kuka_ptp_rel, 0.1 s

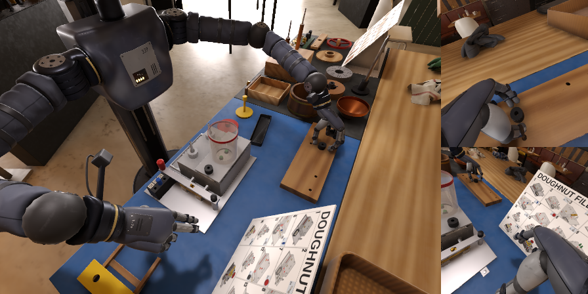R joints 82 71 -78 95 109 -60 -6, 540 -310 167, -16 26 -95, 87 50 -1, 96, tips 16 -10 124, 24 103 125, 6 103 126, -10 40 66, -21 39 59. L joints 80 39 -95 61 88 -35 33, 730 248 42, 2 -34 -94, -100 -6 0, 38, tips 15 -20 125, 24 -73 125, 6 -73 125, -10 -41 66, -21 -39 60. Torso joints 625. Base. Camera 762 -371 625, -43 50 -75, 80 60 -5

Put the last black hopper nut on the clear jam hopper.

R: PTP_REL {A1 -0.01, A2 -0.05, A3 0.00, A4 -0.09, A5 0.01, A6 -0.01, A7 -0.04}
L: PTP_REL {A1 -0.10, A2 -0.15, A3 0.04, A4 -0.25, A5 0.08, A6 0.03, A7 -0.15}
L: GRIP(19.1)
L: SET_thumb({thumb_x 0.0, thumb_y -8.0, thumb_z 0.0})
L: SET_index({index_x 0.0, index_y 7.0, index_z 0.0})
L: SET_middle({middle_x 0.0, middle_y 8.0, middle_z 0.0})
